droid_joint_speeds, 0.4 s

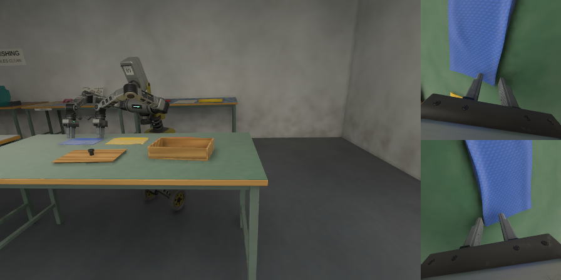R joints 112 47 -116 91 -79 63 -75, 541 -233 824, 26 13 -96, 86 42 29, 35. L joints 120 -2 -118 91 -75 70 21, 438 -32 823, 26 14 -96, -85 -43 -30, 35. Torso joints 243. Base. Camera 1342 1469 1230, -81 -51 -28, -53 85 -3

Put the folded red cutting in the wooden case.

[0.30, 0.12, -0.02, 0.15, 0.14, 0.26, -0.01, 0.68, 0.18, 0.03, 0.21, 0.03, 0.20, 0.19, -0.01, 0.68, -0.002, 0.000, 0.000, 0.000]
